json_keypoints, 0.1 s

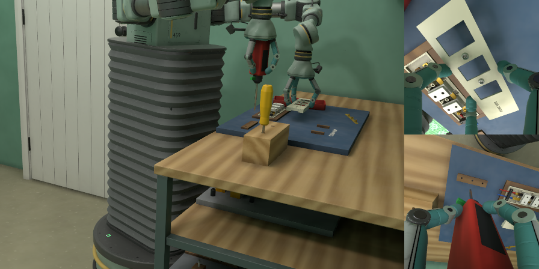R 487 -56 1003, -1 5 -100, -7 100 5, 37, tips 0 -23 144, 24 13 146, -27 11 146. L 479 209 868, 0 0 -100, 95 32 0, 68, tips 0 49 146, 34 -20 146, -33 -20 146. Base. Camera 1322 -1196 1180, -65 71 -27, 72 69 6
{"right": {"points": [488.0, -62.5, 1122.6, 488.5, -84.8, 1001.3, 484.8, -28.1, 1004.2], "thumb": [0.0, -22.6, 144.3], "index": [24.3, 12.7, 145.8], "middle": [-27.0, 11.2, 146.2]}, "left": {"points": [479.3, 209.0, 987.7, 520.5, 223.1, 867.5, 437.1, 195.1, 867.9], "thumb": [0.0, 48.6, 146.3], "index": [33.6, -19.7, 145.9], "middle": [-33.0, -19.7, 146.0]}, "base": [0.0, 0.0, 0.000]}

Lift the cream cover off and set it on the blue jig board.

{"right": {"points": [487.8, -62.8, 1123.7, 487.8, -77.8, 1002.7, 485.1, -35.7, 1004.9], "thumb": [0.0, 1.5, 131.2], "index": [-11.0, -5.8, 121.9], "middle": [11.7, -7.2, 121.1]}, "left": {"points": [525.6, 241.1, 986.2, 560.2, 253.1, 866.3, 491.4, 230.0, 866.1], "thumb": [0.0, 31.0, 143.7], "index": [28.3, -6.4, 143.0], "middle": [-28.7, -7.2, 143.8]}}
